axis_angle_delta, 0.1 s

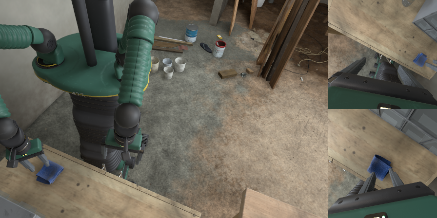R 512 -60 935, -1 7 -100, 56 -83 -6, 46. L 467 282 1063, 1 -14 -99, 9 -99 14, 110. Base. Camera 824 449 1807, -64 -6 -77, -18 98 7

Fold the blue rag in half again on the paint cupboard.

right position: -0.2 -0.2 0.1; rotation: 0.10 0.07 -0.99 9.1
left position: 0.0 0.0 0.0
base: 0.0 0.0 0.0
